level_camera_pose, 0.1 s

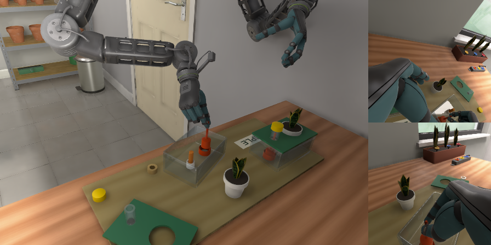R 84 411 648, 49 84 -21, -35 -3 -94, 0, tips 15 35 124, 16 53 126, 7 44 66, -10 42 59. L 260 203 741, -79 57 -24, -46 -27 85, 96, tips 15 12 123, 21 -106 124, 4 -106 125, -13 -107 122. Camera 541, 2 54 84, 100 -4 0
R521603412549584479465497406000t500500500i500500500m500500500r500500500 L565551435421557476454473585096t500500500i500500500m500500500r500500500

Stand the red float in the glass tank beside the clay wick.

R521605412549584479465497406000t501506498i501493498
